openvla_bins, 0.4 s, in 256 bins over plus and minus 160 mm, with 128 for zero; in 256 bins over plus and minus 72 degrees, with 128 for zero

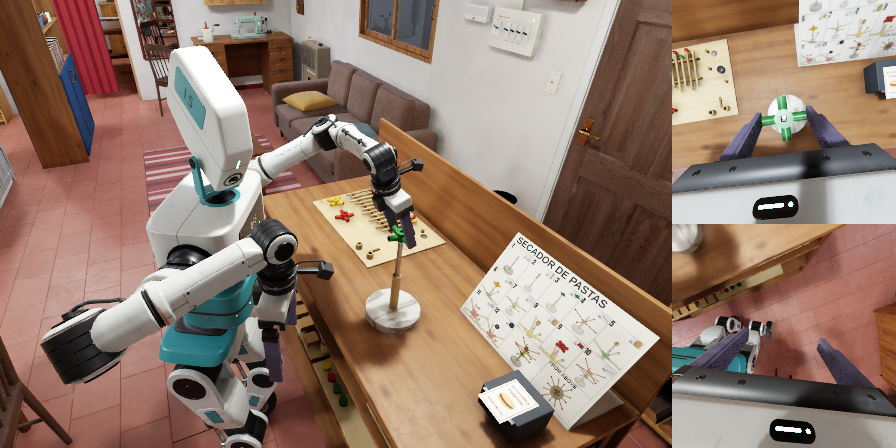R -104 243 816, -1 83 56, -11 56 -82, 128. L 179 28 1109, 31 69 65, 41 52 -75, 80. Base. Camera 949, 1 -83 -56

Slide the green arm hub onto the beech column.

128 128 128 128 128 128 255 128 153 145 128 128 128 140 128 128 128
